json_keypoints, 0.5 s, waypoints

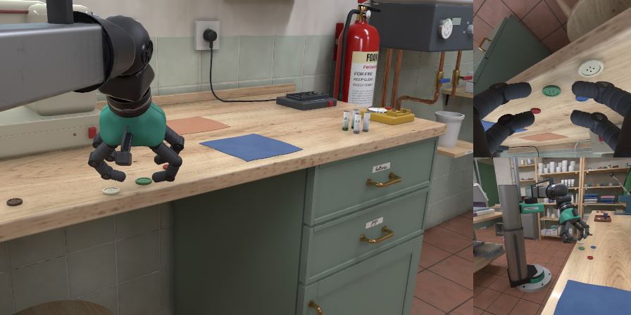R -18 -961 27, 8 -52 -85, 99 16 0, 41, tips 18 -28 131, 18 28 131, -18 28 131, -18 -28 131. Camera -254 -234 289, 11 -95 -30, -99 -12 3
{"arm": {"points": [-28.2, -899.4, 129.0, -48.1, -966.3, 26.7, 11.7, -956.7, 26.8], "thumb": [18.4, -28.4, 130.6], "index": [18.4, 28.1, 130.6], "middle": [-18.4, 28.2, 130.6], "ring": [-18.4, -28.1, 130.6]}}

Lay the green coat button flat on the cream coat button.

{"arm": {"points": [-17.6, -950.1, 121.6, -43.9, -1002.2, 12.4, 16.5, -997.6, 12.5], "thumb": [18.4, -29.2, 130.5], "index": [18.4, 28.0, 130.8], "middle": [-18.4, 28.0, 130.8], "ring": [-18.4, -28.0, 130.8]}}
